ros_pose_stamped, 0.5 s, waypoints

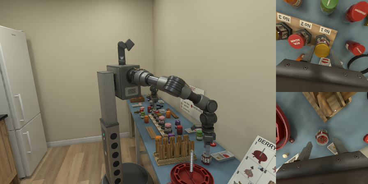R 277 -731 96, 0 0 -100, 67 74 0, 68. L 448 116 109, 0 0 -100, 25 97 0, 48. Base. Camera -492 -1348 692, 44 87 -22, 89 -46 -5
right_pose: {position: {x: 0.2774, y: -0.7313, z: 0.0957}, orientation: {x: -0.362, y: -0.932, z: -0.002, w: 0.002}}
right_gripper: {position: 0.0683}
left_pose: {position: {x: 0.4479, y: 0.1162, z: 0.1093}, orientation: {x: -0.127, y: -0.992, z: 0.001, w: 0.001}}
left_gripper: {position: 0.0484}
base: {forward: 0.0000, left: 0.0000, turn_left: 0.000}

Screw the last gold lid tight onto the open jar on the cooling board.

right_pose: {position: {x: 0.2782, y: -0.7323, z: 0.0541}, orientation: {x: -0.362, y: -0.932, z: -0.002, w: 0.002}}
left_pose: {position: {x: 0.4455, y: 0.1162, z: 0.0962}, orientation: {x: -0.127, y: -0.992, z: 0.001, w: 0.001}}
left_gripper: {position: 0.0355}
